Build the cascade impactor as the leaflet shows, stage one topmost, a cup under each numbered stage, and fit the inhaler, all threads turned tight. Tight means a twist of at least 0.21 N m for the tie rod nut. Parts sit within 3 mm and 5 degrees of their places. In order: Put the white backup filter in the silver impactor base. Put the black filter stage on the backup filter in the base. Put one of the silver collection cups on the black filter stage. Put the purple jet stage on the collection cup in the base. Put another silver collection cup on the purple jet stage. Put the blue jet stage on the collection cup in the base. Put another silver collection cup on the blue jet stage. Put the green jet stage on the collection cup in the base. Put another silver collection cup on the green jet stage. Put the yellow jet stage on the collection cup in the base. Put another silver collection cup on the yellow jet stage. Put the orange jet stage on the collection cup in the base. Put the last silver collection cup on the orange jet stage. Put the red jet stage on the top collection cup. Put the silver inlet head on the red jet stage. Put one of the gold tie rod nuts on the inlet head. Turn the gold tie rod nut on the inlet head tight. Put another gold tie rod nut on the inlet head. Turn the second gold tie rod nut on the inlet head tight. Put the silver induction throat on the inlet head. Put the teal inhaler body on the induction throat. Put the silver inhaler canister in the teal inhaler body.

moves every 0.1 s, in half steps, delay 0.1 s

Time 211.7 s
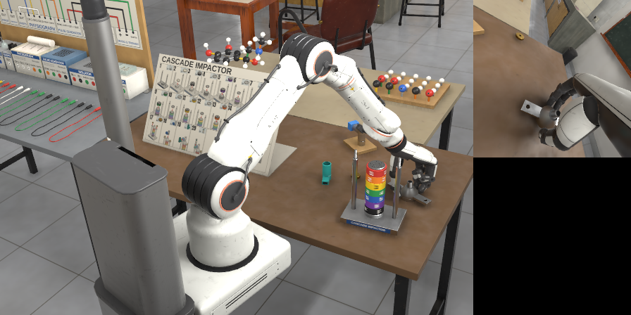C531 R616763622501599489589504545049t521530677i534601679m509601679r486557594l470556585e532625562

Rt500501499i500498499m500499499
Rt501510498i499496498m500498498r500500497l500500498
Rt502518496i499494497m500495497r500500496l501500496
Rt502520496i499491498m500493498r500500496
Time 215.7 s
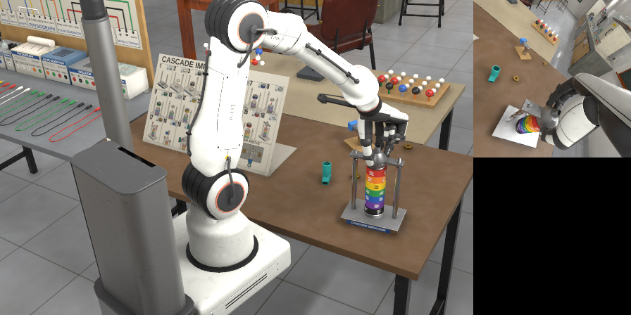C531 R584716597506599490561504579048t522531676i534600678m509600678r485561579l469559572e495589526

R498504500
R498502498
hold
R500500498
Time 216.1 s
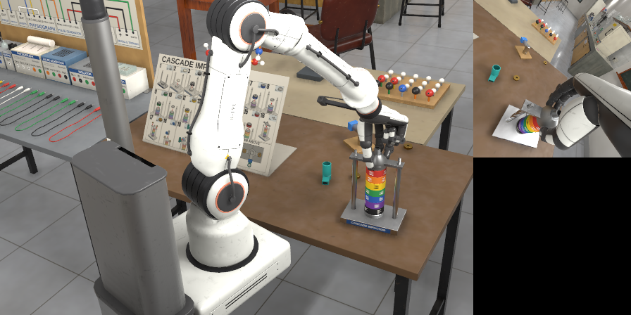C531 R584716597506599491561504579048t523531676i534600678m509600678r485561579l469559572e495589527

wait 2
Rt501509499i499495499m500496499
R498496500t499500500i500499500m500499500
Rt500499500i500501500m500501500
R500492498t500499500i500502500m500502500
R500468498t500499500i500503500m500503500
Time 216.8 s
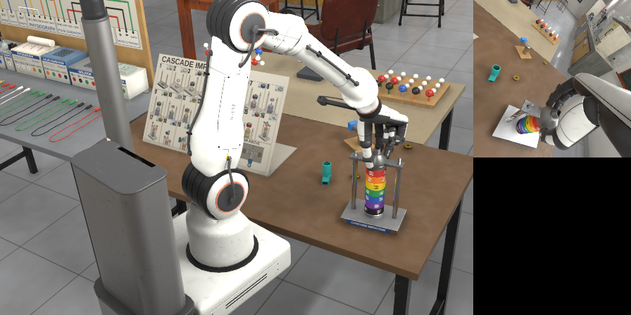C531 R584716597506599491561504579051t522529677i534601678m509601678r485561579l469559572e495589527

R498444500t500498500i500503500m500503500
R496442504500498500500i500504500m500504500r500499502l500499502
R493456512500494502500t499504500i499496500m500497500r500496515l501496513
R488474533502484502500t499509500i499494500m500495500
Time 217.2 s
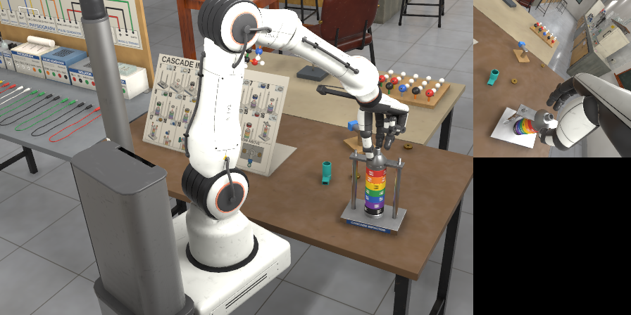C531 R583706598506599491561504580057t522527677i534605678m509605678r486560580l469559573e490588523

R482498553502474502500t499511500r500498511
R483524571502468502500t500504500i500494500m500495500
R489542579504466504500t500503500i500495500m500495500
R495558582506466504500t500502499i500497499m500497499r500500499l501500499
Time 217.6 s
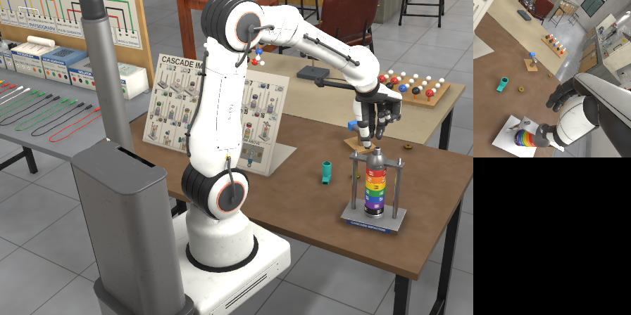C531 R580707611506600493543504590040t521537677i533597678m509598678r486557594l469555585e498590530

R499564578506466502500t500501500i500498500m500498500r501500500l501500500
R499568574506466502500t500502500i500498500m500498500r500500499
R499572574506468504500t501508498i500494499m500495499r500501497l500501497
R501574570506468504500t500501500i500499500m500499500r499500500l500501500
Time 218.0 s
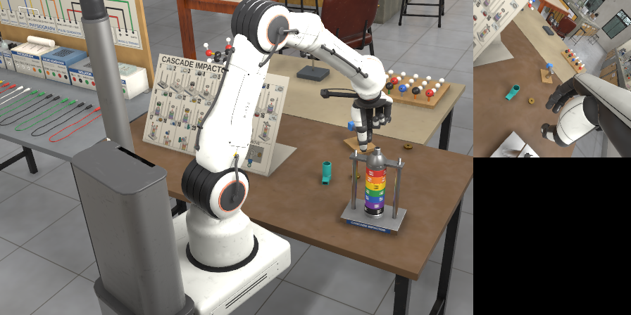C531 R580722628505600495518504598034t521538676i533594678m509595678r486557593l470555585e512600544

R503576570506468504500i500502500r500500501l500500501
R503576568508468505500
R502576564506466502500
R500578556506466502500t500499500
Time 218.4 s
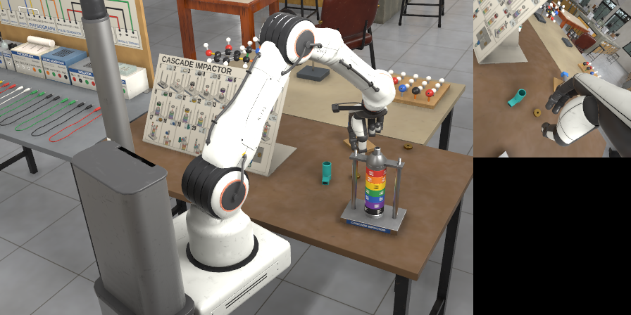C531 R581740646502600498490503599033t521539676i533594678m509594678r486557594l470555585e525615558

R501580546506468504500
R502572526504480502500
R501558510504492500500
R498530502504498500500
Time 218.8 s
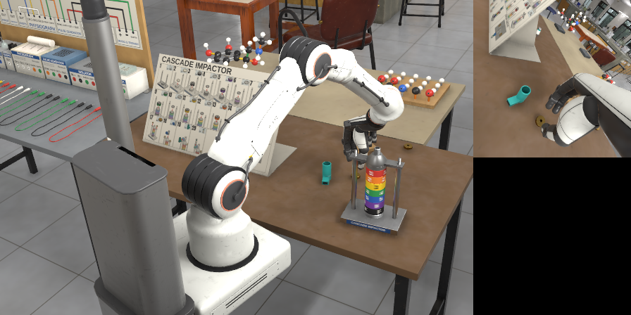C531 R581755652500600498474502596034t521539676i533595678m509594678r486557594l470555585e533630566

R500508498
hold
hold
R498522498
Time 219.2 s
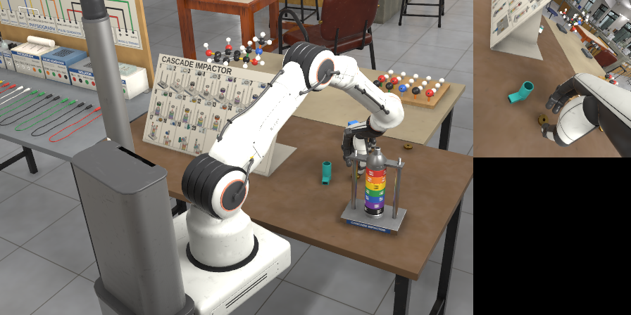C531 R581757653500600500473500596034t521539676i533595678m509594678r486557594l470555585e533631566

R498542498t500502500i500498500m500497500
R498542498t500507500i500492500m500492500
R500522498t500511500i500489500m500489500
R500508498t500503500i500499500m500499500r500500499l500500499
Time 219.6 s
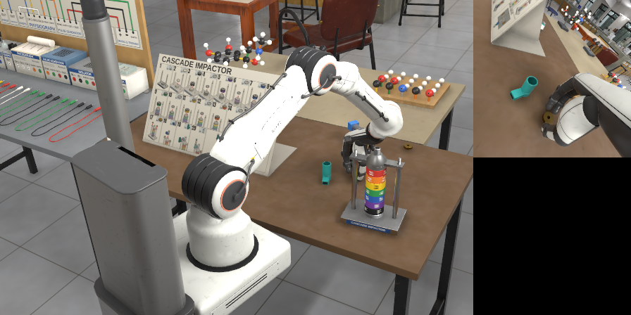C531 R581765653500600500473500596023t521543676i533588678m509588678r486557594l470555585e535636568

Rt500505499i500500499m499499499r500500496l501500496
hold
Rt500507499i500496500m500495499r500500496l501501496
Ri500496500r500500496l501501496
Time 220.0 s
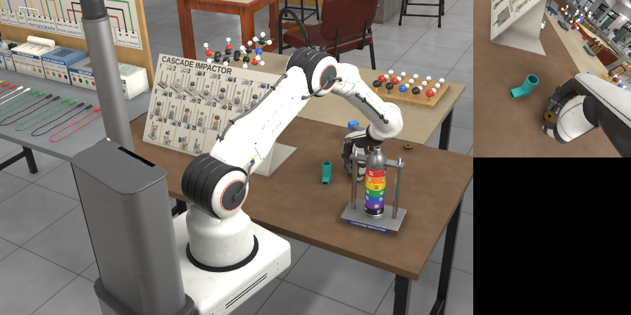C531 R581765652500600500473500596023t522545676i534589677m508588678r486557590l470555581e535636568

Rr500500496
Rr500501496l500501497
Rr500501496l500501497
Rl500501497
